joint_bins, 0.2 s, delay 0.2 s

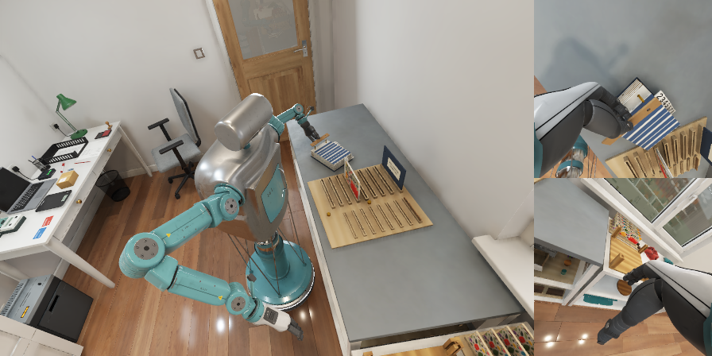R joints 29 121 -63 130 44 -14 60, 323 -467 163, 0 0 -100, 100 0 0, 96, tips 15 -12 123, 21 106 124, 4 106 125. L joints -41 35 69 79 96 -91 85, 164 607 101, 80 -55 -22, 16 -15 98, 0, tips 15 -39 124, 22 -54 125, 4 -54 125. Torso joints 328. Base. Camera 549 -661 1076, -40 61 -68, 91 37 -20

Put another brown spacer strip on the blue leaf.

128 128 128 128 128 128 128 255 128 128 128 128 128 128 128 128 128 128 128 128 128 128 128 129 0 128 128 128 128 128 128 128 128 128 128 128 128 128
